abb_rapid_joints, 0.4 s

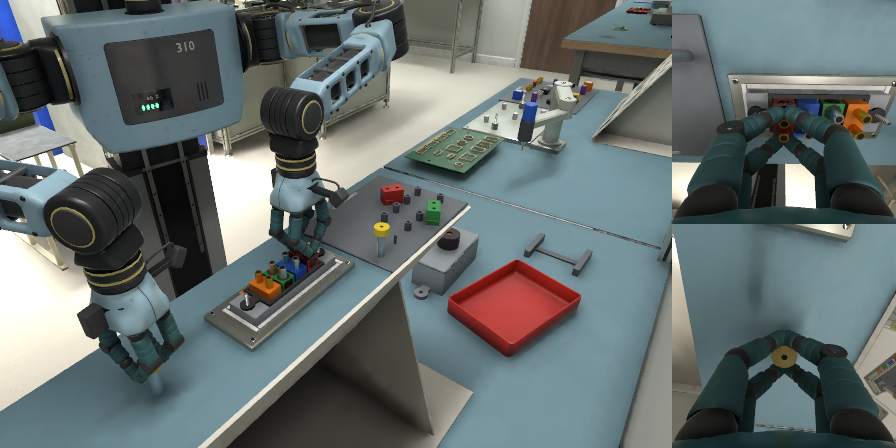R joints 88 45 -93 86 -91 85 -164, 533 -228 59, 0 0 -100, 90 43 0, 0, tips 19 -2 130, 19 4 130, -19 4 129, -19 -2 130. L joints 99 24 -104 97 -83 79 -4, 457 52 76, -1 0 -100, 27 -96 0, 0, tips 19 7 130, 19 -7 131, -19 -7 130, -19 7 131. Torso joints 681. Base. Camera 997 -270 508, -68 50 -53, 60 80 -2
T_ROB_R: MoveAbsJ [87.8,44.5,-93.5,86.2,-91.4,84.7,-163.9], vmax, fine, tool0;
T_ROB_R: g_MoveTo 0.0;
T_ROB_R: Set_thumb [18.9,-2.5,130.2];
T_ROB_R: Set_index [18.6,3.6,130.4];
T_ROB_R: Set_middle [-18.6,4.0,129.1];
T_ROB_R: Set_ring [-18.6,-2.4,129.6];
T_ROB_L: MoveAbsJ [99.1,24.4,-104.3,96.7,-82.7,78.8,-3.9], vmax, fine, tool0;
T_ROB_L: g_MoveTo 0.0;
T_ROB_L: Set_thumb [19.0,6.8,130.0];
T_ROB_L: Set_index [18.6,-6.9,130.6];
T_ROB_L: Set_middle [-18.6,-7.3,130.3];
T_ROB_L: Set_ring [-18.6,6.9,130.7];
Set_torso [680.7];
Set_base [0.0,0.0,0.0];

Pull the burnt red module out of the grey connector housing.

T_ROB_R: MoveAbsJ [87.9,44.5,-93.4,86.3,-91.3,84.8,-163.8], vmax, fine, tool0;
T_ROB_R: Set_thumb [18.9,1.9,128.0];
T_ROB_R: Set_index [18.6,-5.2,125.8];
T_ROB_R: Set_middle [-18.6,-1.2,126.7];
T_ROB_R: Set_ring [-18.6,3.8,126.8];
T_ROB_L: MoveAbsJ [104.6,28.1,-102.2,100.6,-78.0,82.7,-4.0], vmax, fine, tool0;
T_ROB_L: Set_thumb [18.1,-2.2,126.0];
T_ROB_L: Set_index [18.6,8.3,123.5];
T_ROB_L: Set_middle [-18.6,7.7,123.3];
T_ROB_L: Set_ring [-18.6,-8.2,122.7];
Set_base [0.2,-0.1,0.0];
